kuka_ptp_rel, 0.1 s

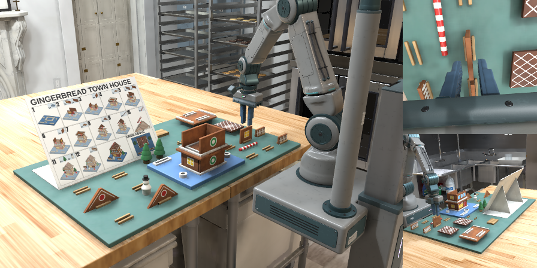R joints -8 17 -25 122 11 42 -115, 453 -95 1002, 0 0 -100, 100 2 0, 22. Torso joints 554. Base. Camera -483 1089 1547, 66 -66 -37, -71 -71 0

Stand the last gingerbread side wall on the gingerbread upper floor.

PTP_REL {A1 0.31, A2 0.71, A3 0.40, A4 0.53, A5 0.53, A6 -1.19, A7 -0.40}
